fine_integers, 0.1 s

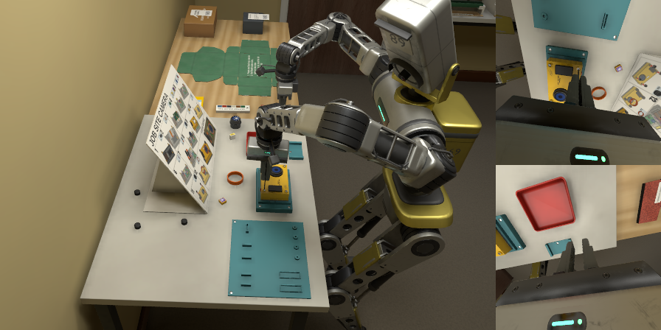R 360 -271 123, 0 0 -100, 0 -100 0, 16. L 417 69 119, 0 0 -100, 100 -8 0, 2. Base. Camera 476 947 942, 0 -75 -67, -100 -3 4
35994,-27056,12307,-31381,-56,-27,1600,41728,6881,11946,23036,21320,-46,236,0,0,0

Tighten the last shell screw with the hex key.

35997,-27060,12309,-31381,-55,-29,1600,41730,6881,11391,23052,21305,-43,0,8,-2,-3
